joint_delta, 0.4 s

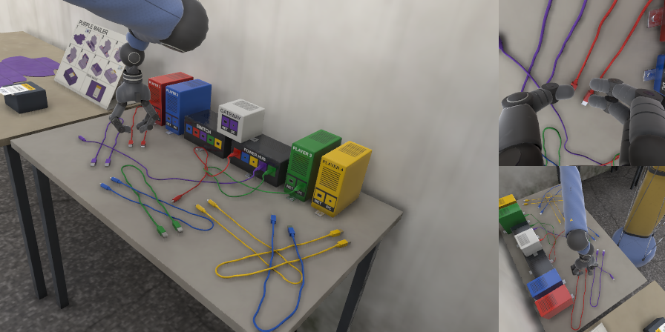R joints 52 49 -67 78 -78 -22 171, 767 -456 44, 0 0 -100, 52 -86 -1, 23, tips 0 -23 159, 15 22 160, -15 22 160. Torso joints 919. Base. Camera -518 -732 673, 86 -9 -50, -4 -99 11

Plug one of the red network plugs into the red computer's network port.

R487476491473526485468499t500500500i500500500m500500500 B500500500
